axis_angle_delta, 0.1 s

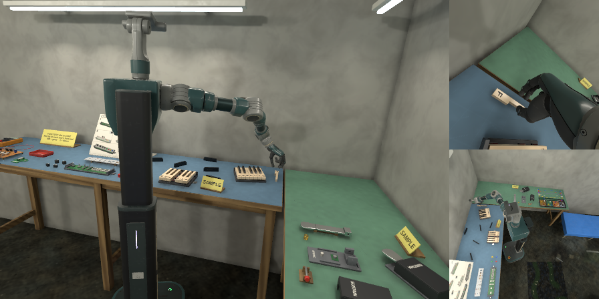R 344 -735 72, 1 0 -100, -31 -95 0, 21, tips 15 29 124, 24 65 126, 6 64 125, -10 40 66, -22 38 60. Base. Camera -1089 -217 590, 95 -13 -28, -12 -99 5

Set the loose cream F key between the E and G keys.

position: -0.5 -0.3 -1.9; rotation: -0.01 -0.05 -1.00 2.3; gripper: 2.0; middle: 0.0 0.0 0.0; ring: 0.0 0.0 0.0; little: 0.0 0.0 0.0
base: 0.0 0.0 0.0
